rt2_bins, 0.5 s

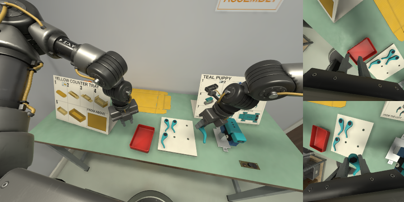R 463 -141 182, 7 27 -96, 55 -81 -19, 29. L 402 201 182, 6 2 -100, 63 -78 2, 25. Base. Camera 131 20 606, 71 17 -68, 23 -97 0

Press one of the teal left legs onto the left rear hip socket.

0 143 60 164 165 86 172 211 128 128 128 128 128 128 196 128 128 128
